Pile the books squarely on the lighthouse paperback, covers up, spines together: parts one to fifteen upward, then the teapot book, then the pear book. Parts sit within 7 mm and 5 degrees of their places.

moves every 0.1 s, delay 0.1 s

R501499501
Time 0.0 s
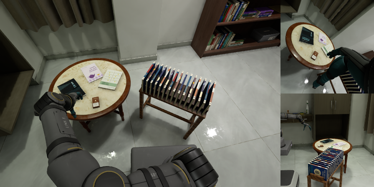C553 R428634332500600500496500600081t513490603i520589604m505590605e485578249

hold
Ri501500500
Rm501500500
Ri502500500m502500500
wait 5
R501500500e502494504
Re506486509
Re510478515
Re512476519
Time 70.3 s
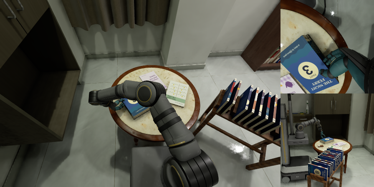C553 R475675364570537562472593475023t512521604i520556605m505556605e512595321

R489469490t501500500i500499500m500499500
R497454494498501501500t501506499i500497499m500496499
R515453503493505503500t500498501i500501500m500501501
R534463511488510505500t500503500i500498500m500499500
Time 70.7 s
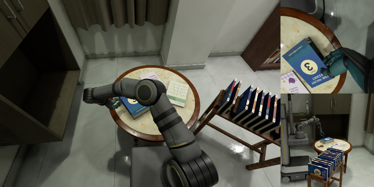C553 R473663361570539560471592473015t513526603i520553604m505553604e513587319

R548479517483514506500t500508498i500496499m500496499e542490512
R554491519481516508500t499498501i500501501m500501501e545499514
R556499518481517510500
R555501517482517512500m500503501
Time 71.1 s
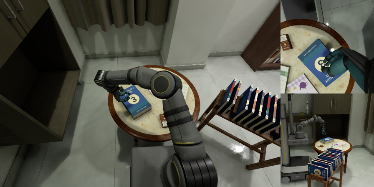C553 R488658366574554541460584463012t513528604i520552605m505553605e524584322

R554500515483517514500
R552499514484516515500
R551497513486516517500
R550495512488516518500e548507499
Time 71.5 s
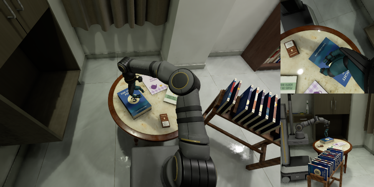C553 R507659370567573511437565458018t512524605i520554606m505554605e543586325

R549493511491516520500e550507495
R548491511493516521500
R548490511495515522500
R549488512497515522500
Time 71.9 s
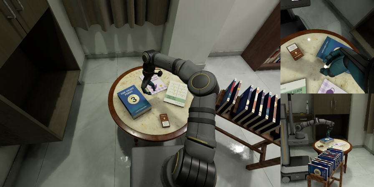C553 R523657373548588493416543466018t512524605i520554606m505555605e560588323

R550486512500515522500
R550485512502516523500
R551483511505516522500
R553481511507516522500
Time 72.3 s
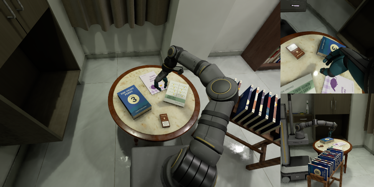C553 R539652377521597488403519483018t512524605i520554606m505555605e574590316

R555478510509516521500e540510472
R555478509510516520500
R547481507509514517500
R534487505507510512500
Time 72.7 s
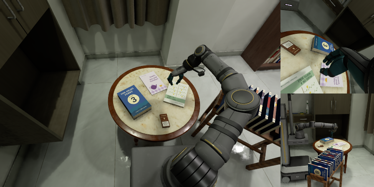C553 R556646381496600497400496502018t512524605i520554606m505555605e587594307

R519493503504506507500
hold
R502499501
hold
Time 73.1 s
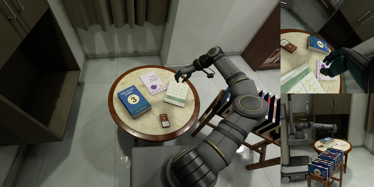C553 R561644382489599501401489507018t512524605i520554606m505555605e589595305

hold
B500499499
B501494492
B502485478
B503474463
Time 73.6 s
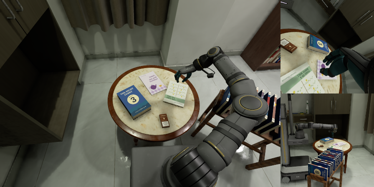C553 R561644382490599501401490507018t512524605i520554606m505555605e589595305

B504464449
B505456438
B505450430
B505447425
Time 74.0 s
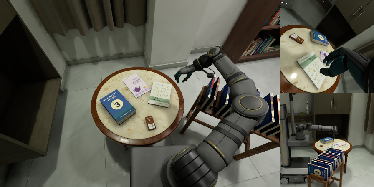C553 R561644382490599501401490507018t512524605i520554606m505555605e593595304

B504446423
B504447424
B504451429
B504456437
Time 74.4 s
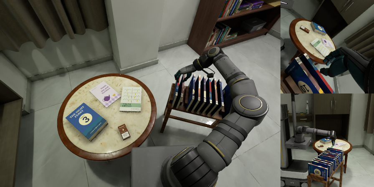C553 R561644382489599501401489507018t512524605i520554606m505555605e593595304

B504464448
B503473462
B502484477
hold
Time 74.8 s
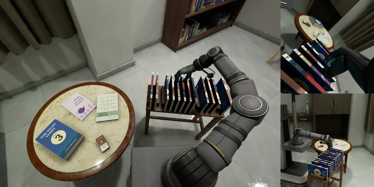C553 R561644382489599501401489507018t512524605i520554606m505555605e589595304

hold
hold
hold
hold
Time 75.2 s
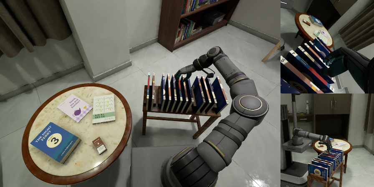C553 R561644382490599501401490507018t512524605i520554606m505555605e589595305

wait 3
R501506500
R502513500
R503522501
R504527501
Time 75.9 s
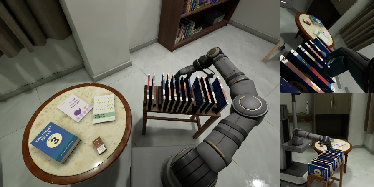C553 R561646382490599501401490507018t512524605i520554606m505555605e589597305

R503526501
R502521500
R501513500
R502508500
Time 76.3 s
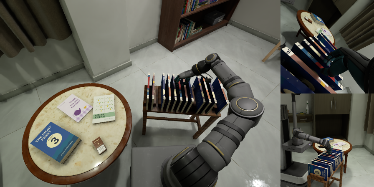C553 R562654382489599501401489507018t512524605i520554606m505555605e589600306

R504503500
R505501500
R504500499
R502501500
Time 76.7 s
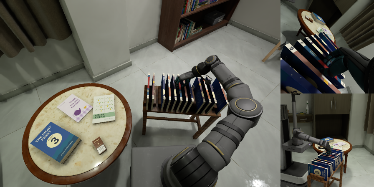C553 R563656382489599501401489507018t512524605i520554606m505555605e590601306

R501503500
R500505500
R500506500
R500507500
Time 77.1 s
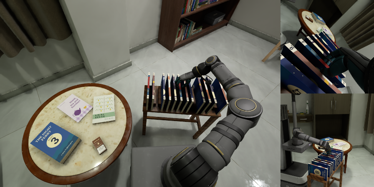C553 R564657382490599501401490507018t512524605i520554606m505554605e590601306

hold
R500504500
hold
Rt501499500
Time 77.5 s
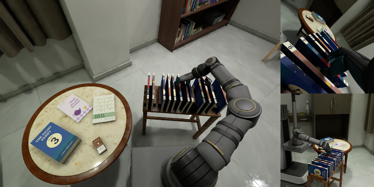C553 R564659382490599501401490507018t512524605i520554606m505554605e590602306

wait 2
Rt500498500
Rt500504500i500494500m500495500
hold
R499500500500500499500t500504500i500493500m500494500
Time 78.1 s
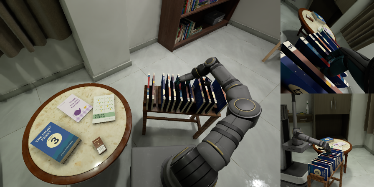C553 R564659382490599501401490507011t513527604i520551606m505551606e590602306

R498499500t500504500i500493500m500494500
R498499500500500498500t499500500i500499499m500494500
R498500500t500507498i499496498m500497498
Rt501516494i498493496m499495496
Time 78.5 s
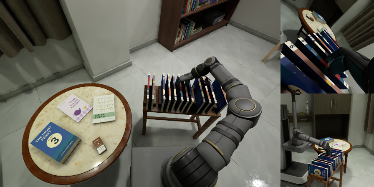C553 R563659382491600501401491507008t513527605i520547606m506547606e590601306

R499500501500500499500t503524490i498489496m499492495
R499499501
R499497500m500491495
R499493500500500498500t502521492i497488495
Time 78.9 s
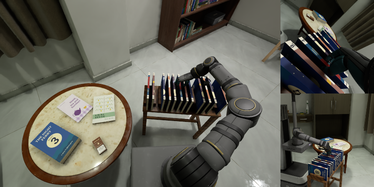C553 R563659382492600501401492507006t513529604i521547606m506548605e589601306

R498484500500500496500
R498470500499500494500
R497450500499500494500
R498433500e492471497
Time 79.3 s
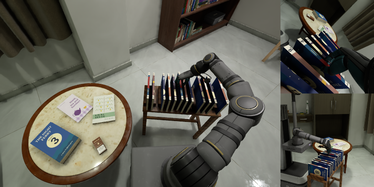C553 R563653382497600500400497507006t513529604i520547606m506547605e589597306

R499422500500500498500
R494421500500498497500
R480429499501494493500
R461445498501489487500
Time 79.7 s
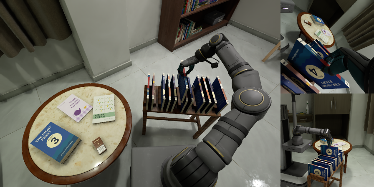C553 R562628382501600500400501507006t513529604i519547606m507547605e585587305

R444468497501485481500
R434487496502482477500
R430498494503481476500
R431502492504481475500t503522491i498489496e460483513
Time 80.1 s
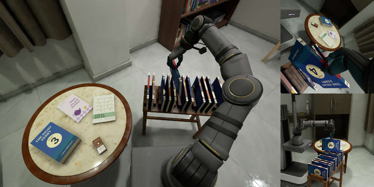C553 R541617381526596505405526487006t513529604i519547606m507547605e571575310

R433504490505481475500
R436506488507482475500
R439507486509483476500
R443508485510484476500
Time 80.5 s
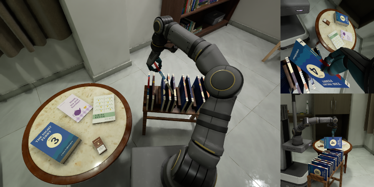C553 R522619378548586517419551472006t513529604i520547606m507547605e560571313

R446508484511485477500
R449508484511486478500
R452508484511488479500e460499502
R455508484511490480500e460503503
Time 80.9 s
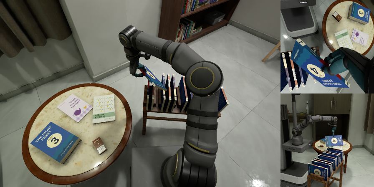C553 R504621374564567537442574467006t513529604i520547606m507547605e546567313

R458510484512492481500
R460513484512494482500
R462519484512497483500
R464524483512499484500
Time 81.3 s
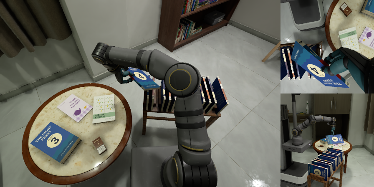C553 R490624369573545551463589474006t513529605i520547606m507547605e532569314

R467529483511501484500
R471530484510502486500
R477528486509502488500
R483522489507502491500t504522490m498491496
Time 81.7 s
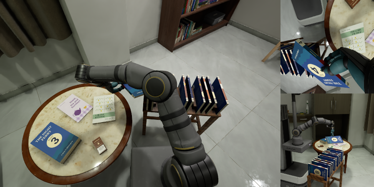C553 R478634363581523554481597487006t513529605i520547606m507547604e514578315

R491513494
hold
hold
hold
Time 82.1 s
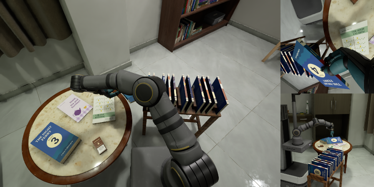C553 R476638361582517554486599491006t513529604i520547606m505547605e509581314

Rm499492497
B499504506
B498512517
B496523532
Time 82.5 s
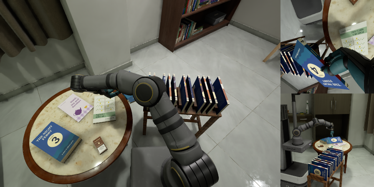C553 R476638361582517554485598491006t513529604i520547606m504547605e510581314

B494533547
R499499499 B492541559
B491548568
B490552574
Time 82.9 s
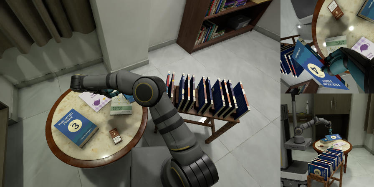C553 R476638361582517554485598491006t513529604i520547606m504547605e513581315

B489553577
B488552576
B489550572
B491545565
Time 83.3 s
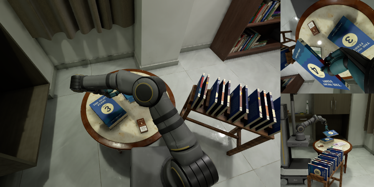C553 R476638361582517554486599491006t513529604i520547606m504547605e514581315

B493538556
B495529543
B497520528
B498509513
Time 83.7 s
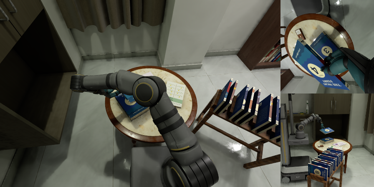C553 R476638361582517554486599491006t513529604i520547606m504547605e510581314

hold
hold
Rt502522491i498489495m500493497
hold
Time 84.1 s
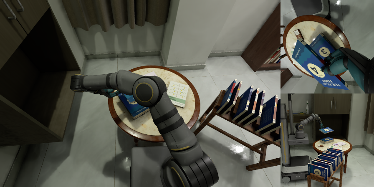C553 R476638361582517554485598491006t513529604i520547606m504547605e510581314

hold
hold
hold
hold
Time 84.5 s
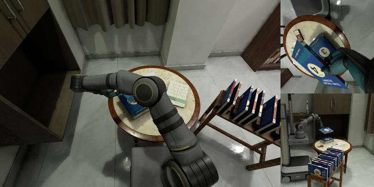C553 R476638361582517554485598491006t512529604i519547605m504547605e509581314

R501508500
R501518500
R501536501500501500500
R500549501500502500500
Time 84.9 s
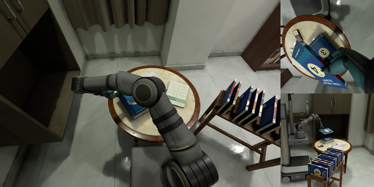C553 R476643361582517554485598491006t512529604i519547605m504547605e509583315

R500559501
R500560501500502499500
R501553500500501500500e491533505
R501544500
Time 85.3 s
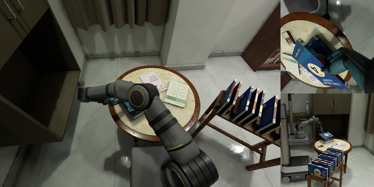C553 R476663362584517552486599491006t512529604i519547605m504547605e504595317

R500535499499500503500
R498529498498500504500
R498524498497500505500
R499519499497500505500
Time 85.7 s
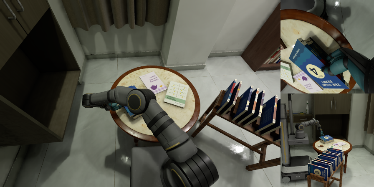C553 R475675361583521551482598489006t512529604i520547605m504548605e503601318

R500512500
hold
R500501500i498487495m500490495
hold
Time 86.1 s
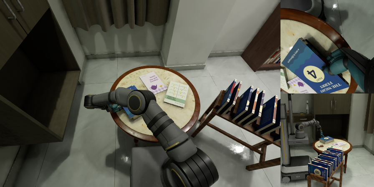C553 R475678361583524551480597488006t512530604i521548606m504549606e503603318

hold
R500500500t501510497i498493498m500495498
R500501500t499500500i499500500m499500500
R501502500t500499500i499501500m500501500
R501502500t500499500i500502500m500502500
R500501500t500499500i500503500m500502500
R498501498t500499500i500503500m500503500
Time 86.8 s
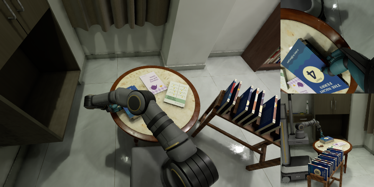C553 R475678361583524551480597488011t512527605i520550606m504550606e503603318

R495500496500498500500t500494499i500507499m500507499
R491500493500497500500t501494499m501506499
R488498491500494501500t501495499i500504499
R488495490500493501500t500499500i500501500m501501500
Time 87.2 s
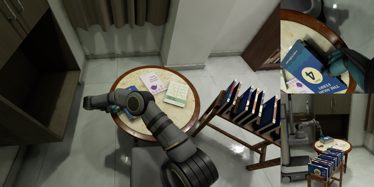C553 R473679360582524553480597487023t513522604i520556605m505557605e502603317

R490488494500491500500t500501501
R495483499500490500500
R500485504500492500500
R505491506500495500500
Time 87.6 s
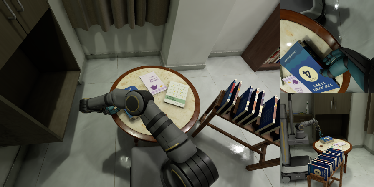C553 R469675358575524561481597485023t513521605i520557605m505557605e502598316

R506497506
R506499504500499500500
R505500503
R504499502
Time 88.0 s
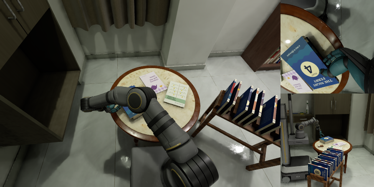C553 R471674360573524563482597484023t513522605i520557605m505557605e504597317

R504499502
R504499502
R504499503e505503504
R504499503e505501503
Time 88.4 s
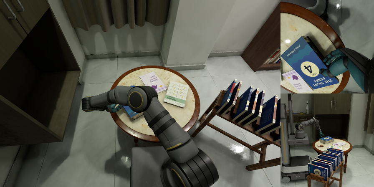C553 R472674360573524564482597484023t513522605i520557605m505557605e504596317

R504500503
R504500502
R504500502
R504499502
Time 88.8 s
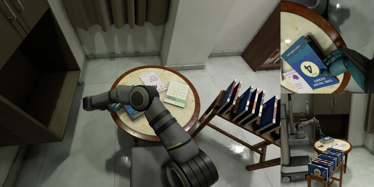C553 R473674361573524564482597484023t513522605i520557605m505557605e506596318

R504499503
R504499503
R504499502
R504499502
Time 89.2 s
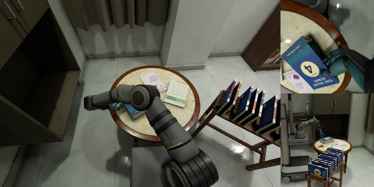C553 R474674362573524564482597484023t513522605i520557605m505557605e507596319

hold
hold
hold
hold
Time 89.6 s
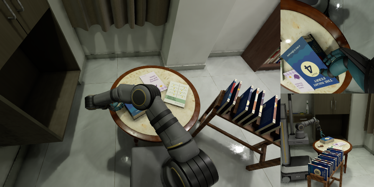C553 R475673363573524564482597484023t513522605i520557605m505557605e507596319

R495496495t500503500i500499500m500498500
R490489490t500507498i500497499m500496499
R488473489t500503500i500499500m500499500
R494458493498501501500t500499500i500499500
R511454502494505502500
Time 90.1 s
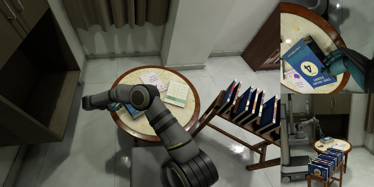C553 R472668360573524564482597484017t513526604i520555605m505555605e506592317

R528461510489510504500e531477508
R544478516485514506500e540486514
R551492519483517508500
R554502519482518509500
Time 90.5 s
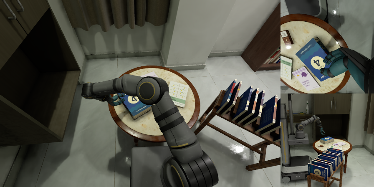C553 R481657363578535551474593475019t513524604i520555605m505555605e518586321

R553504518482518511500
R552504516483517513500
R551503515485517514500m500499500
R550502513487517516500
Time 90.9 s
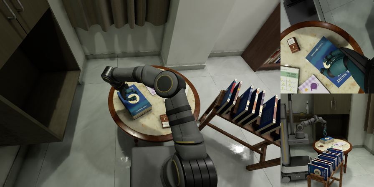C553 R499659368580554525456582463019t513524604i520555605m505555605e533586325

R549501513488517517500e548506503
R548499512490517518500e548506501
R548497512491517519500e547507498
R547495511494517519500e546504494
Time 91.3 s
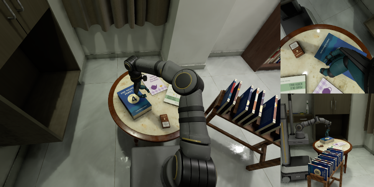C553 R515660371570571501434566464019t513524604i520555605m505555605e549587325

R546494511496516520500
R546493510498516520500
R547491511500516521500
R548489510502517521500
